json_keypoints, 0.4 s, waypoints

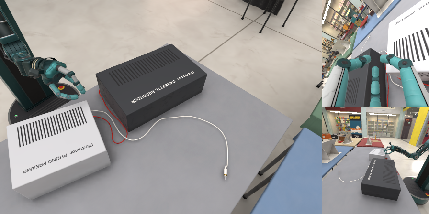R 729 -30 986, 93 14 -33, -29 -25 -92, 25, tips 0 -21 152, 18 10 153, -18 10 153. Base. Camera 1257 -257 1563, -35 50 -79, 78 63 6
{"arm": {"points": [617.1, -47.0, 1025.3, 735.6, -24.7, 1006.5, 722.7, -35.8, 965.1], "thumb": [0.0, -20.7, 152.5], "index": [18.1, 10.4, 152.9], "middle": [-17.8, 10.3, 152.8]}, "base": [0.0, 0.0, 0.000]}

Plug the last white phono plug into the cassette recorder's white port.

{"arm": {"points": [641.0, -54.2, 1054.0, 749.0, -27.5, 1003.8, 726.9, -42.2, 968.1], "index": [18.2, 10.4, 152.9], "middle": [-17.9, 10.2, 152.8]}, "base": [0.2, 0.0, 0.000]}
